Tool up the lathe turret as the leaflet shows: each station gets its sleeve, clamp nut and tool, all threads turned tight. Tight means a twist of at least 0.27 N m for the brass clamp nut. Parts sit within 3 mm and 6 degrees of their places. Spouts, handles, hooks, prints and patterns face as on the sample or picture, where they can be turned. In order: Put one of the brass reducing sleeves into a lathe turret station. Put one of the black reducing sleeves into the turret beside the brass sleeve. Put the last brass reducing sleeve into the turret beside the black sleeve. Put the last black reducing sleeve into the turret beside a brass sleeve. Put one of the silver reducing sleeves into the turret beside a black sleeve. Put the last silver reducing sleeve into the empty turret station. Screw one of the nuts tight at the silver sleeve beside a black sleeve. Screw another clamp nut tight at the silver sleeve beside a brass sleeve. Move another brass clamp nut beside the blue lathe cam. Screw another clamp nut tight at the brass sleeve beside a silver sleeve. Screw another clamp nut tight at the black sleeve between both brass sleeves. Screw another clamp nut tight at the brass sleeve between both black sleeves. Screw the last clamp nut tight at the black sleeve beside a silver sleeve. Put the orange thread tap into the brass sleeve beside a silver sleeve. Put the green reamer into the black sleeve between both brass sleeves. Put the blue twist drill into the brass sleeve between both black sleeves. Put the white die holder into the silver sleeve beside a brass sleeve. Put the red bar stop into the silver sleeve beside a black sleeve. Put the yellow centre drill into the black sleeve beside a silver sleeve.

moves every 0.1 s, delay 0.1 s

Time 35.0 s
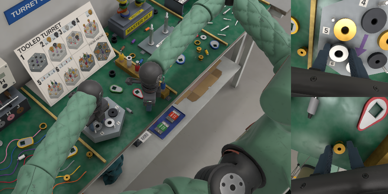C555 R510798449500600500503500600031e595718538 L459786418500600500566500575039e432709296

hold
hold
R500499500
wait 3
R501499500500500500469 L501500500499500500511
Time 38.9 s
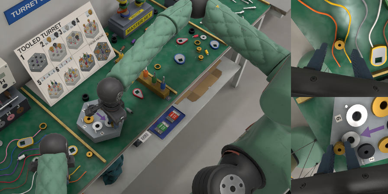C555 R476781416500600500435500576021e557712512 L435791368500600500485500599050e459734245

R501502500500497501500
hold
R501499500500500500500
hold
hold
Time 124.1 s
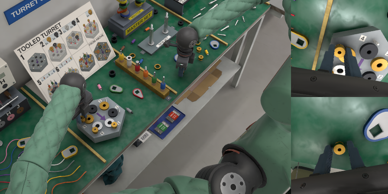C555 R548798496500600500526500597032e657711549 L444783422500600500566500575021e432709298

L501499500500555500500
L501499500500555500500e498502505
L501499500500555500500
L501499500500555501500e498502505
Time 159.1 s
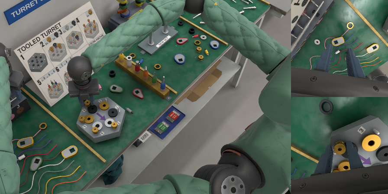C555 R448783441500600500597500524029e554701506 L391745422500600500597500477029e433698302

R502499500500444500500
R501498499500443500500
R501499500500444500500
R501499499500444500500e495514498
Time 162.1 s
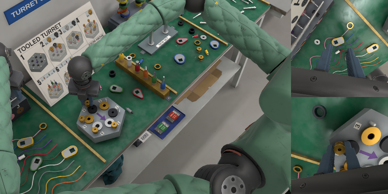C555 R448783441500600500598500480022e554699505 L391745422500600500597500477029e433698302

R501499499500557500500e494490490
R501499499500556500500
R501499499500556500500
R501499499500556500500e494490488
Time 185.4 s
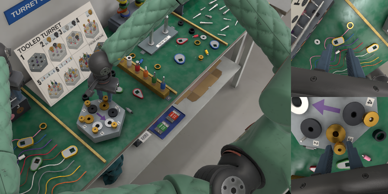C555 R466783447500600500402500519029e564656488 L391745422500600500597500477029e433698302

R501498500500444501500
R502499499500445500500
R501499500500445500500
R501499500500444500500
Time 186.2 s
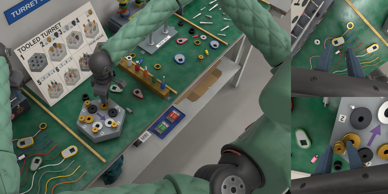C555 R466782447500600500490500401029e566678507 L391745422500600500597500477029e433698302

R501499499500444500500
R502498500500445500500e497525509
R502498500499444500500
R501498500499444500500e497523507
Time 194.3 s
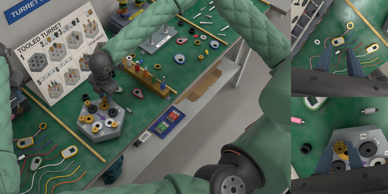C555 R466783447500600500587500450029e567692515 L391745422500600500597500477029e433698302

R502498500500445500500
R502499500500444501500e496519503
R501498500500445501500
R501498499500445500500
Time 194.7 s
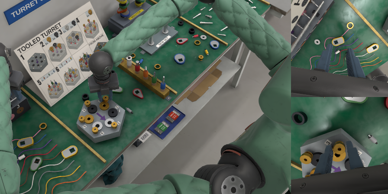C555 R466783447500600500595500531029e568698517 L391745422500600500597500477029e433698302

R501499500500445500500e495518501
R501499500500445500500
R501499500500444500500
R502499500500444500500e496514500
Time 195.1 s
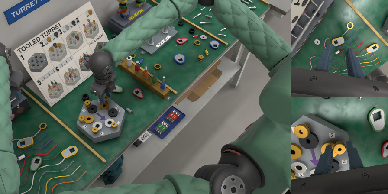C555 R466783447500600500542500591029e568704519 L391745422500600500597500477029e433698302

R501498500500444500500
R501498499500447500500
R501499499500466500500
hold
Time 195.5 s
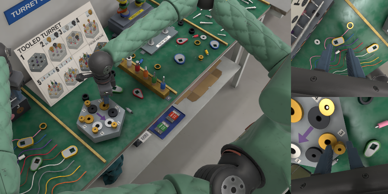C555 R466783447500600500462501593029e567709520 L391745422500600500597500477029e433698302

hold
R502498500500500501500
hold
hold
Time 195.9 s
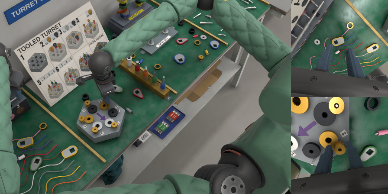C555 R466783447500600500453500588029e568709520 L391745422500600500597500477029e433698302

R501498500500500500471
hold
hold
hold
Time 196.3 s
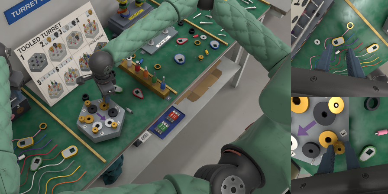C555 R466783447500600500453500588021e568709520 L391745422500600500597500477029e433698302

R501499499500504500500
R501499499500523500500
R501499499500544500500e495495495
R501499499500554500500
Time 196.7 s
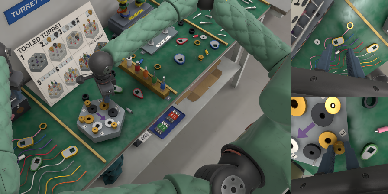C555 R466783447500600500474500597021e568707520 L391745422500600500597500477029e433698302

R501499499500557500500
R501499499500556500500e495496495
R501499499500556500500
R501499499500555500500e495493494
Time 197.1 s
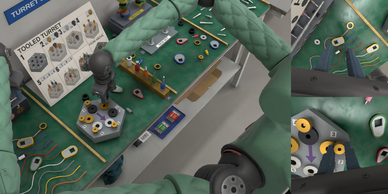C555 R466783447500600500555500584021e567703518 L391745422500600500597500477029e433698302

R501499499500555500500
R501499499500556500500e496491494
R501499499500557500500
R501499499500556500500
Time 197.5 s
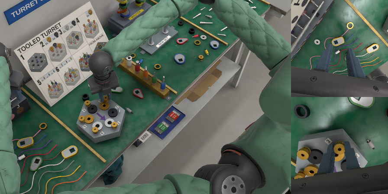C555 R466783447500600500597500526021e567698517 L391745422500600500597500477029e433698302

R501499499500557500500e495490492
R501499499500556500500
R501499499500555500500
R501499499500556500500e495488491
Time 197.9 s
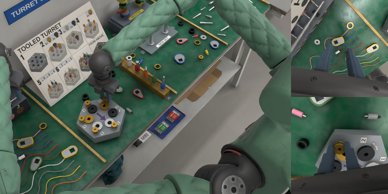C555 R466783447500600500584500446021e567692515 L391745422500600500597500477029e433698302

R501499499500556500500
R501499499500556500500
R501499499500558500500e494484487
R501499499500559500500
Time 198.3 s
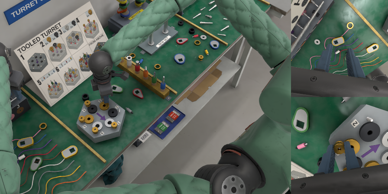C555 R466783447500600500520500402021e567685511 L391745422500600500597500477029e433698302

R502499499501559500500
R502499499500559500500
R501499499500558500500e493482482
R501499499500558500500
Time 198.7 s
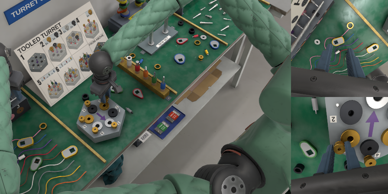C555 R466783447500600500440500420023e566675506 L391745422500600500597500477029e433698302

R501498499500557500500
R501498499500558500500
R501498500500557500500
R501498500500557500500e490480471
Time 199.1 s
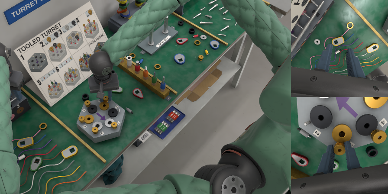C555 R466783447500600499400500491022e565665497 L391745421500600500597500477029e433698302

R501498501500552500500
R502498501500535500500
hold
hold
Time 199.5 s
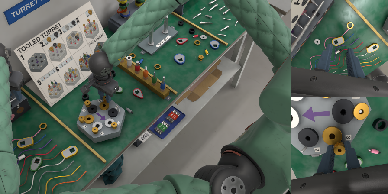C555 R466783447500600500419500558022e563655486 L391745421500600500597500477029e433698302

hold
R502497500500516499500
R502497500500529499500
R501497500501522500500
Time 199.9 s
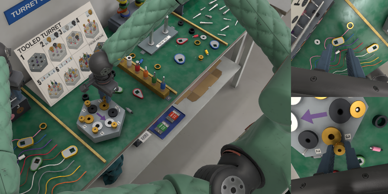C555 R466783447500600499425500566022e563654485 L391745422500600500597500477029e433698302

hold
hold
hold
hold
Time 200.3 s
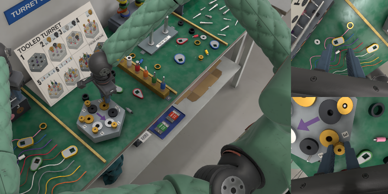C555 R466783447500600500439500579021e562651481 L391745422500600500597500477029e433698302

R502497500500500500510
R502497500500500500508
hold
hold
R501499500500495501500
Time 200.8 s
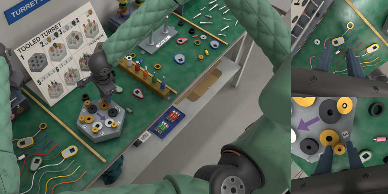C555 R466783447500600500439500579029e563651481 L391745422500600500597500477029e433698302

R501500500500476500500
R501499500500456500500
R501499500499446500500
R501498500500449500500
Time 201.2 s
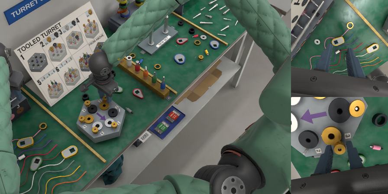C555 R466783447500600500416500554029e563656487 L391745421500600500597500477029e433698302

R502499500500467500500
hold
R501498499
hold
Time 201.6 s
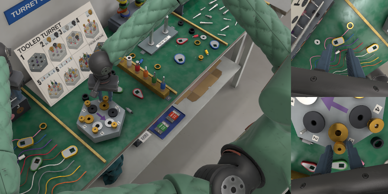C555 R466783447501600500400501508029e565662495 L391745422500600500597500477029e433698302

R501499500500500501471
hold
hold
hold
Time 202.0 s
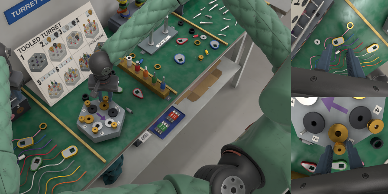C555 R466783447500600500400500508029e565662495 L391745422500600500597500477029e433698302

hold
hold
hold
R501498500
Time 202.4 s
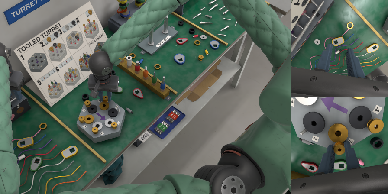C555 R466783447500600500400500508021e565662495 L391745422500600500597500477029e433698302

R501498500500503500500
R501498500500519500500
R501498499500533500500
R501498499500527500500
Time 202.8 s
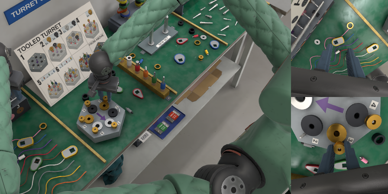C555 R466783447500600500403500524021e564661493 L391745422500600500597500477029e433698302

hold
hold
hold
hold
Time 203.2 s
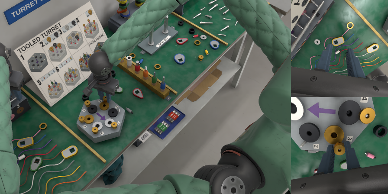C555 R466783447500600500408500540022e564658490 L391745422500600500597500477029e433698302

R502498501500502500510
R502498501500502500507
hold
hold
R501497500500499500500
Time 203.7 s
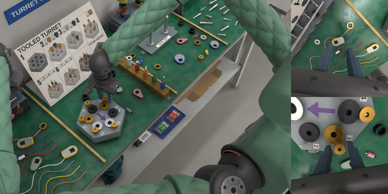C555 R466783447500600500409500541032e564658490 L391745422500600500597500477029e433698302

R502485500500496500500
R506473503500491500500
R519471512500480501500
R533478521500470500500
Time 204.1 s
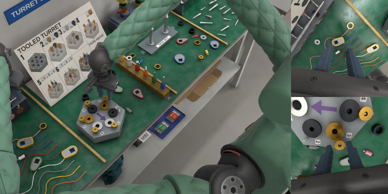C555 R467777447500600500407500535029e567656491 L391745422500600500597500477029e433698302

R542487528500466500500
R545492530500465500500
R545493530500464500500
R544491528500465500500
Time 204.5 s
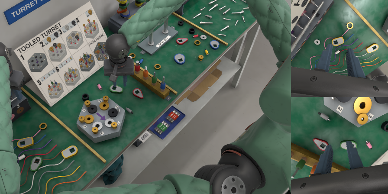C555 R483771458500600500401499488029e585656507 L391745422500600500597500477029e433698302

R546490530500465500500
R546491530500465499500e544514531
R546494530500464499500
R545497529501465500500
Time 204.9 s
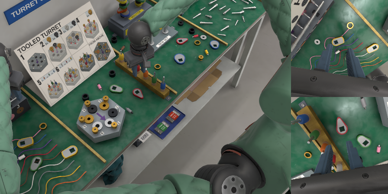C555 R504767473500600499425500434029e612662525 L391745422500600500597500477029e433698302

R545500530500466500500
R545502530500465500500e547522523
R545508529500465500500e545523520
R544512529501465500500e544526519
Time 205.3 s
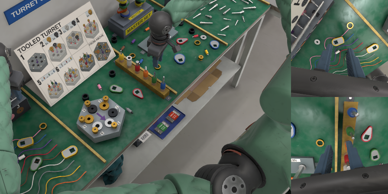C555 R521768484500600499461499408029e629668533 L391745422500600500597500477029e433698302

R543515528501465499500e543529517
R543516528500465499500e544529514
R543516528500465500500e546528511
R543515528500466500500e547526508
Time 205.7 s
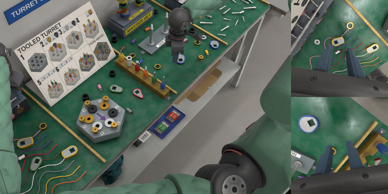C555 R540775496500600500513500401029e652679540 L391745422500600500597500477029e433698302

R544514528500465500500e548527505
R543512529500465500500e548525501
R543513528500465500500
R540516526501465500500
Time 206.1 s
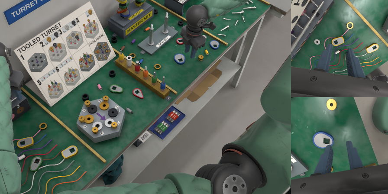C555 R558781509499600499561500421029e675690542 L391745422500600500597500477029e433698302

R529519520501465500500
R518520512500468499500
R509514505500479499500
R503504501
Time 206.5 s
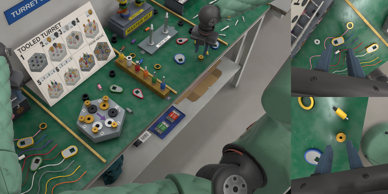C555 R571790518500600499593500464029e691701541 L391745422500600500597500477029e433698302

hold
hold
hold
hold
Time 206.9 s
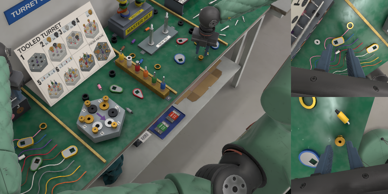C555 R571791518500600500594500467029e691701541 L391745422500600500597500477029e433698302

R501504500500502500500
R502509500500505500500
R502510500500506500500
R502510500500506500500
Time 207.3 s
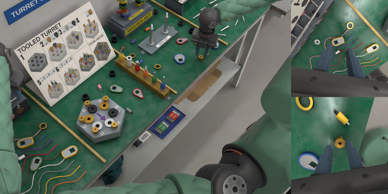C555 R572794518500600500592499461029e691703542 L391745422500600500597500477029e433698302

R502511500
R501511500
R501507499
hold
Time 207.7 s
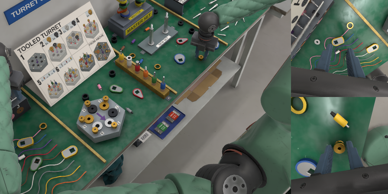C555 R572798518501600500591499459029e690704542 L391745422500600500597500477029e433698302

R501499500
hold
R501499500500500501471
hold
hold
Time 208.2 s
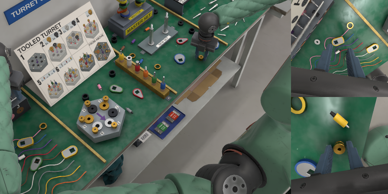C555 R572799518500600500591500459028e690705542 L391745422500600500597500477029e433698302

hold
R501496500
R500485499500496500500
R497473496500491500500
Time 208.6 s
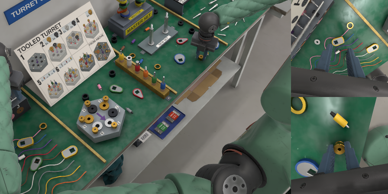C555 R572797518500600500591500459021e690705542 L391745422500600500597500477029e433698302

R487468487500483500500
R476469477501477500500e466480505
R467475469500474500500e451477506
R463479465500472500500e446479506
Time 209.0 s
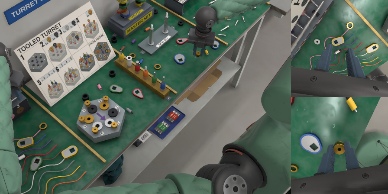C555 R562784509500600500600500491021e679696543 L391745422500600500597500477029e433698302

R464480466500473500500e446483504
R465478466500473500500e449485503
R464477466499473500500e447487501
R465478467499474501500e449487498
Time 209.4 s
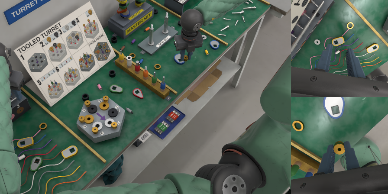C555 R548776497501600500596499526021e663690544 L391745422500600500597500477029e433698302

R464478466500473501500e448487496
R465478466500473500500e447489494
R464479466500473500500e447492493
R464481466499473501500e448495491
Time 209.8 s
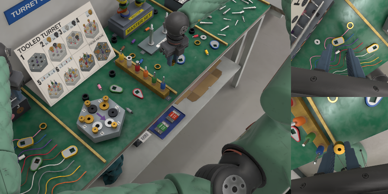C555 R532767482501600500578499562021e642683542 L391745422500600500597500477029e433698302

R464487466499474501500e448499491
R463494464500473500500e442503489
R462502464500473501500e442508488
R462508465500474501500e443513487
